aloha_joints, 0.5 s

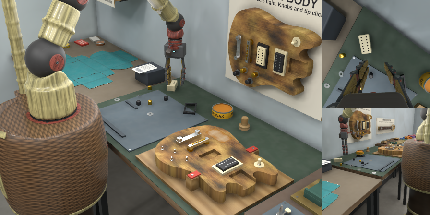R joints -24 37 29 70 -1 44 -21, 649 269 900, -1 -1 -100, 70 -71 0, 52. Torso joints 288. Base. Camera -166 -1270 1695, 38 79 -47, 90 -44 -2
[-0.412, 0.645, 0.503, 1.229, -0.013, 0.770, -0.359, 0.40, 0.288, 0.000, 0.000, 0.000]

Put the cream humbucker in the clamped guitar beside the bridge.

[-0.485, 0.784, 0.434, 1.073, -0.009, 0.843, -0.373, 0.40, 0.288, 0.000, 0.000, 0.000]
